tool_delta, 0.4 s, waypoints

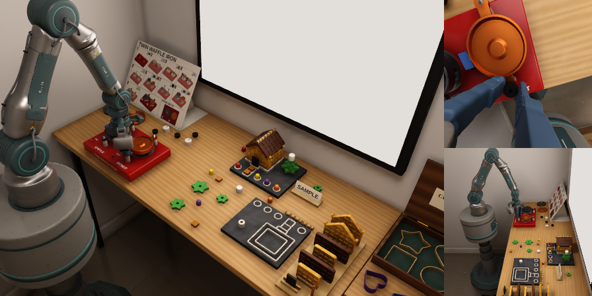R -368 1038 1245, 0 100 -1, 24 -1 -97, 25. Base. Camera 1139, 0 63 77, 100 0 0

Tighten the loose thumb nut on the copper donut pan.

R488494500500499615485 B500500500
